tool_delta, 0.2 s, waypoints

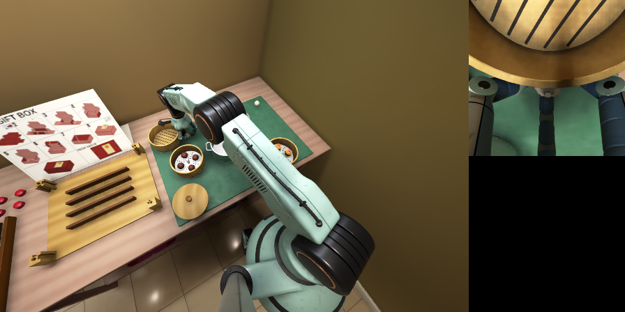R -251 675 506, 0 100 -1, 26 1 96, 29, tips 0 -21 147, 20 12 147, -20 11 147. Base. Camera 705, 0 87 49, 100 0 0

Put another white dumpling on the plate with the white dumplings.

R500500499500500500484t500502500i497498499m504498499 B500500500
